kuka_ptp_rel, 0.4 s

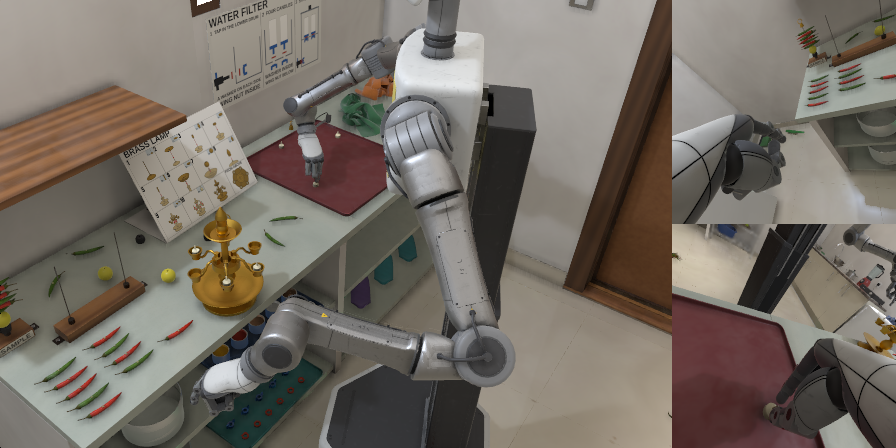R joints 27 64 -58 69 114 -73 -125, 421 -517 42, 0 0 -100, -44 90 0, 0, tips 17 39 135, 17 62 136, 7 47 80, -11 43 71. L joints -31 39 20 126 39 -63 12, 344 561 204, 0 0 -100, -99 -17 0, 0, tips 27 -85 102, 31 -119 131, 6 -43 70, -11 -41 64. Torso joints 914. Base. Camera 26 1246 1189, 14 -79 -60, -98 -20 2

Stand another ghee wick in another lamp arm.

R: PTP_REL {A1 -0.08, A2 -0.97, A3 0.05, A4 -1.41, A5 -0.32, A6 -0.05, A7 -0.69}
R: SET_thumb({thumb_x 0.3, thumb_y 2.2, thumb_z -0.8})
R: SET_index({index_x 0.5, index_y -5.2, index_z -0.4})
